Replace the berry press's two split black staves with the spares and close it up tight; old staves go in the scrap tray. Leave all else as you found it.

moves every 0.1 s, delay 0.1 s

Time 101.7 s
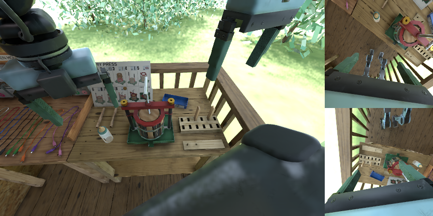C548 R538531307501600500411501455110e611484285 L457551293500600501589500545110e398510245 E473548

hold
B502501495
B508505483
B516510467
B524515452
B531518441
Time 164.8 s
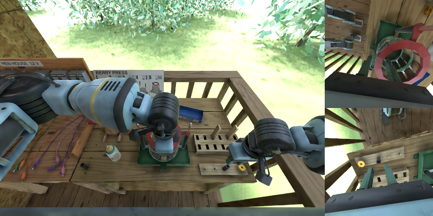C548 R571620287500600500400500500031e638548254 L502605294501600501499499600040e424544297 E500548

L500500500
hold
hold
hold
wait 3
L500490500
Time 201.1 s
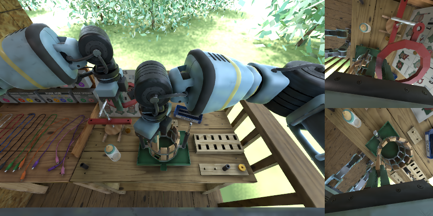C548 R495587296500600499549501587009e572539299 L461579323501600501499499600017e393534285 E500548

hold
hold
hold
hold
R500507500
R500516499
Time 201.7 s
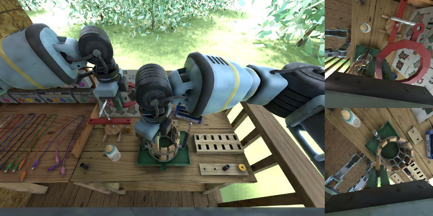C548 R495589296500600499549501587009e572539299 L461579323501600501499499600017e393534285 E500548

R500524499
R500527499
R500528500
R500527500
R500523500
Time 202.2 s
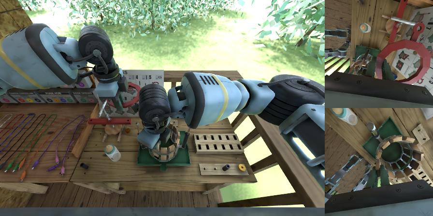C548 R495602296500600499549501587009e572546299 L461579323501600501499499600017e393534285 E500548

R500518500
R500512500
R500509499
hold
hold
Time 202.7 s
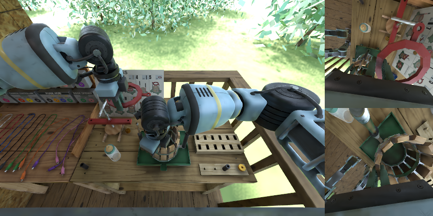C548 R495610296500600500549500587009e572551299 L461579323501600501499499600017e393534285 E500548

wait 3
R500501499
R500502499
R500502500
hold
hold
R500501500500500500512
R500498500 L500499500
R501488500 L501495500
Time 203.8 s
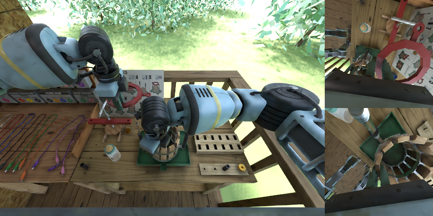C548 R495610296500600500549500587010e572551299 L461579323501600501499499600017e393534286 E500548

R501477500501499500518 L502491499
R505470500501496500500 L505488496
R511470499500491500500e511479500 L509486493
R524476498500481500500 L516486489
R537486496500472500500 L522487485
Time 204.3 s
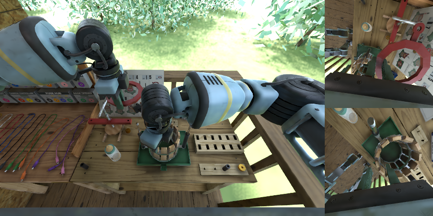C548 R497599296500600500544500590039e574545299 L463575321501600501499499600017e395532286 E500548

R545496495500466500500 L525491482
R545503495500465500500 L526493481
R545509494500464500500 L526496480500500500500
R544512494500464500500 L527498480
R545513494500464499500 L527499480e519494507
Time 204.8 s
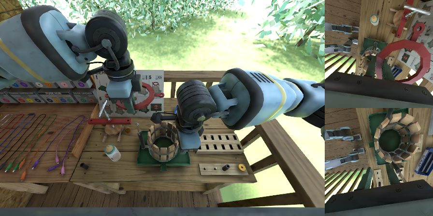C548 R519597294500600500485500599039e596543293 L476571312501600501499499600017e402529290 E500548

R545514495501465499500 L527499480e521493507
R545516495501464500500 L527501480e521495507
R544518495500464500500 L527504480
R544519495500465500500 L526507480
R542521495500466500500e533500465 L524510481500500500500
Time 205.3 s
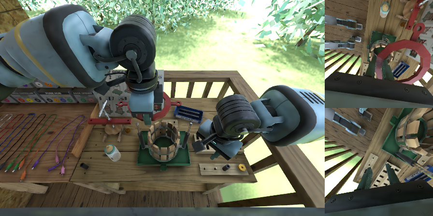C548 R543605291500600500428500569039e619546278 L491571302501600501499499600017e414527294 E500548

R542523495500466499500e531500464 L521514484
R540526495501467499500 L517516488
R537532495500469500500 L511518492
R531535496500474500500 L506517495
R521532498500483499500 L503512498
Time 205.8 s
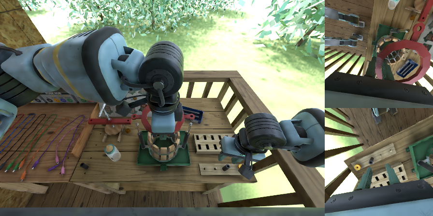C548 R565619288500600500401500516039e635549259 L501579294501600501499499600017e423530297 E500548

R510525499501492499500 L501508499
R503514499500497500500
hold
hold
hold
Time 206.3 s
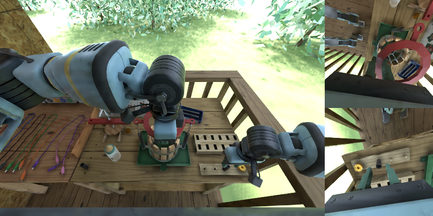C548 R571630287501600500400501499039e637552255 L502583293501600501499499600017e424532297 E500548

hold
L499501501
L499503501
L499505500
L500505500
L500505500
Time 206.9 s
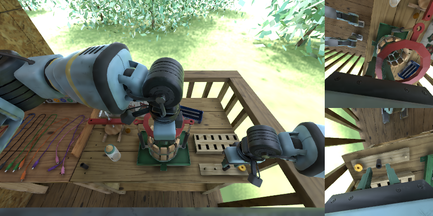C548 R571629287501600500400501499039e637552255 L501585293501600501499499600017e424533297 E500548

L500505500
L500505500
L500505500
L500505500
L500505500
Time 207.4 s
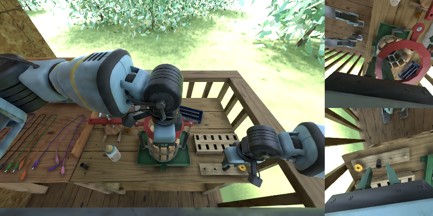C548 R571629288501600500400501499039e637552255 L501588293501600501499499600017e424535297 E500548

L500503500
hold
L500499500500500500500
hold
hold
hold
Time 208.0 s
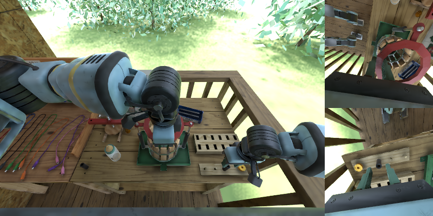C548 R571629287501600500400501499039e637552255 L502588293502600501499499600017e423535297 E500548

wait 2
L500501499
L500502499
L500502499
L501500500
L502499500
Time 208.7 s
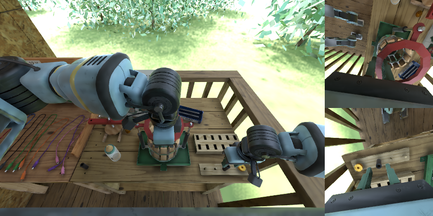C548 R571629287501600500400501499039e637552255 L502589293502600501499499600017e423536297 E500548

L502499501
L501499501
L500499502
hold
L499500502
L499500501
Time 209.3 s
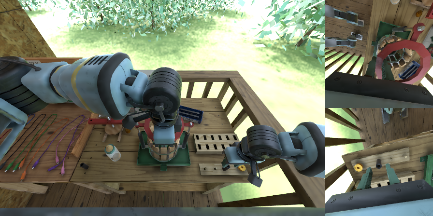C548 R571629288501600500400501499039e637552255 L502589294502600501499499600017e423536297 E500548

hold
L499499500
L499499499
L500499499
L501499499
L501500500
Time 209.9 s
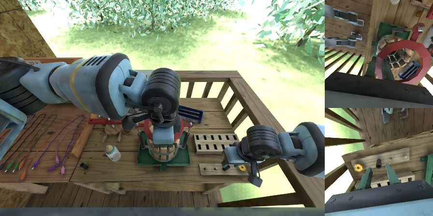C548 R571629287501600500400501499039e637552255 L501589293502600501499499600017e423536297 E500548

hold
L500501501
L500502501
hold
hold
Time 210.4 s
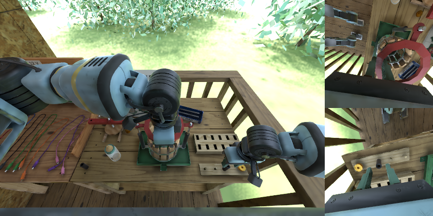C548 R571629288501600500400501499039e637552255 L502590293502600501499499600017e423536297 E500548

L500499500
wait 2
L500507500
L500515500
L500522500
L500524500
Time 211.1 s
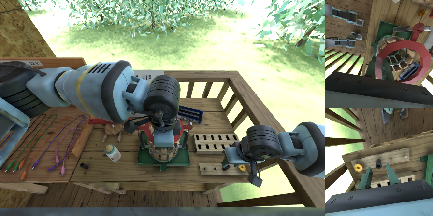C548 R571629288501600500400501499039e637552255 L502594293502600501499499600017e423538297 E500548

L500522500
L500517500
L500511500
L500507500
L500504500
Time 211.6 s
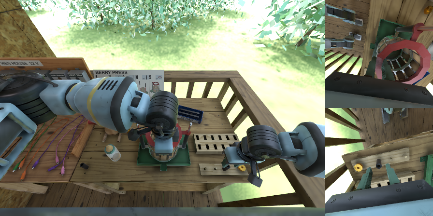C548 R571629287501600500400501499039e637552255 L502604293502600501499499600017e423544297 E500548

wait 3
L500501500500500499500
hold
hold
L500500500
L500501500499500499515
L500500500500500500500
L500498500501500500522
